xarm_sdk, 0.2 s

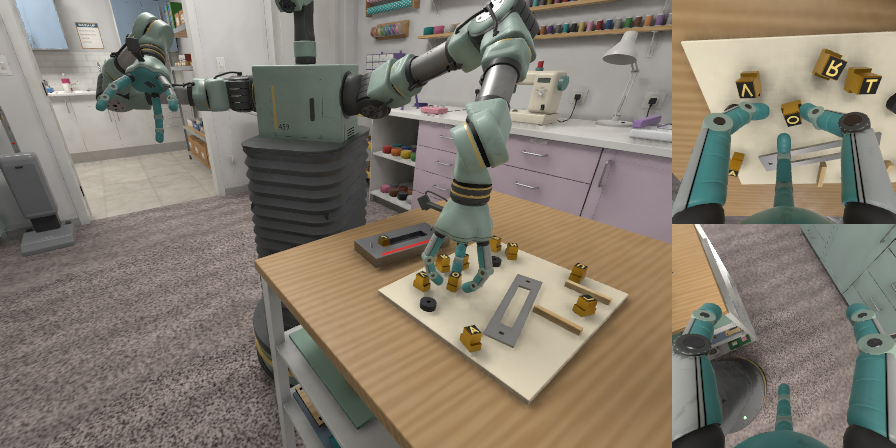R 419 -220 1070, 61 31 -73, 10 -95 -31, 142, tips 0 -82 147, 71 41 147, -71 41 147. L 463 476 824, 0 -1 -100, -99 12 0, 40, tips 0 29 147, 24 -14 147, -24 -14 147. Base. Camera 995 443 1166, -85 -31 -43, -34 94 -1
right.set_servo_cartesian([418.5, -220.5, 1070.0, -157.1, -37.3, -8.2])
right.set_gripper_position(850)
right.move_thumb(0.0, -81.8, 146.7)
right.move_index(70.7, 40.8, 146.7)
right.move_middle(-70.7, 40.8, 146.7)
left.set_servo_cartesian([463.1, 475.7, 824.0, -179.8, -0.4, -96.9])
left.set_gripper_position(238)
left.move_thumb(0.0, 28.5, 146.6)
left.move_index(24.1, -13.8, 146.8)
left.move_middle(-23.9, -13.8, 147.1)
base.move(0.0, 0.0, 0.0)

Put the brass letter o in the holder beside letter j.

right.set_servo_cartesian([418.8, -220.3, 1069.8, -157.0, -37.3, -8.3])
left.set_servo_cartesian([463.5, 475.8, 823.9, -179.8, -0.4, -96.9])
left.set_gripper_position(204)
left.move_thumb(0.0, 30.2, 146.6)
left.move_index(19.2, -10.8, 146.8)
left.move_middle(-19.0, -10.8, 147.1)
